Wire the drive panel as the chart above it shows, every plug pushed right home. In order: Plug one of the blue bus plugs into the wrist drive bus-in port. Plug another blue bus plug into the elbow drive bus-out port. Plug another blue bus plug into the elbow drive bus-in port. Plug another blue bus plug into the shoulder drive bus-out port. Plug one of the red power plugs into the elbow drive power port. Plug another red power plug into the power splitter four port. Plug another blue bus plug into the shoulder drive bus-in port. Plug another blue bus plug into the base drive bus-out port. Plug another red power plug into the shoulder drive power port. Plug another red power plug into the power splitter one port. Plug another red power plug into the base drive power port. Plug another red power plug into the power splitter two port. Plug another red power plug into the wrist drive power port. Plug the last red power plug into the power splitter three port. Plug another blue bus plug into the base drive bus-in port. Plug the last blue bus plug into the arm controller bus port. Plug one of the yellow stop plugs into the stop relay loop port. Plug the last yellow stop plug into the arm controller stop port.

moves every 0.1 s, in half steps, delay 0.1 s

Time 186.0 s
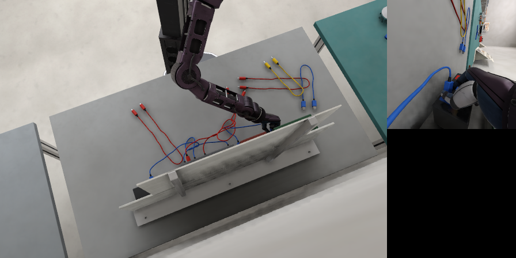C572 R581789340531568433585512552000t527536600i513552605m506538553r492536547l482535542e495719371

R502502486498502501500t487518491
R502502495502510495500
R500502504504518487500
R497502508505520484500t486518491i507467481
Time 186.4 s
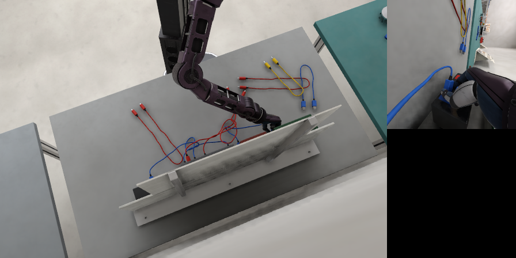C572 R581789340530568433586512550000t527536600i513552605m506538553r492536547l482535542e495720372

R497502511505516484500
R497500508502510490500t488521489
hold
Rt490519492i505473487m500500499
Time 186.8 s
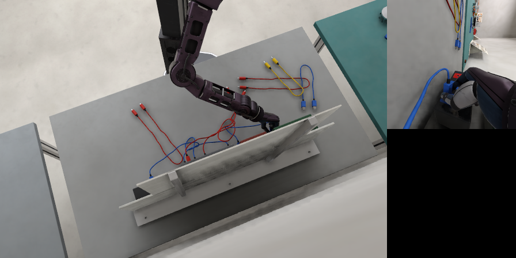C572 R580789341529568432591501541001t520531603i513551605m506538553r492536547l482535542e490729380

Rt490514495i504478491
Rt492518492i504475488
R502500499t495523490i505473487
Rt497527487i505471484
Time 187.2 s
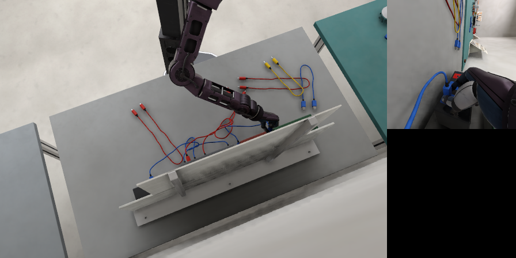C572 R580789342529567432591501541003t516528604i514551605m506538552r492536547l482535542e490729381

Rt500526488i504472485
Rt501527487i505471484
Rt502529485i506469482
R502498504500498500500t500519492i503480491
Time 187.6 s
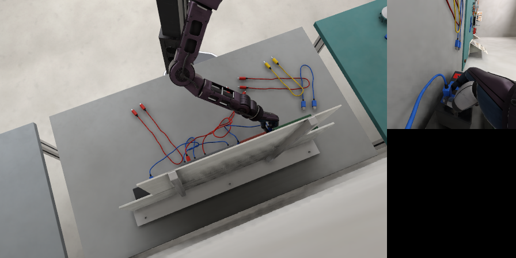C572 R580789341529567432591501541003t514529604i513551605m506538552r492536547l482535542e490729381

R498498510500496500500t500503499i501496499
R495498516500492500500t500498500i499502500
R493500522500492500500t501496500i497503500
R491500522500490500500
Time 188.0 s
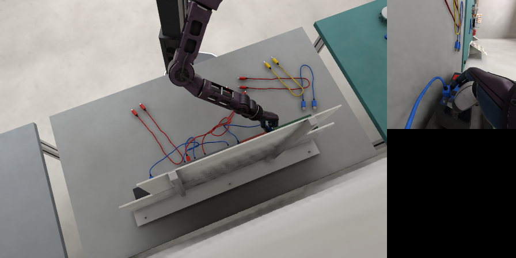C572 R579789343532567433590501544006t513526604i514553606m506538552r492536547l482535542e489728380

R491500522500490500500
R493500522500490500500
R493502522500492500500
R494502519500492500500i500501499m500499503r500500501l500500502
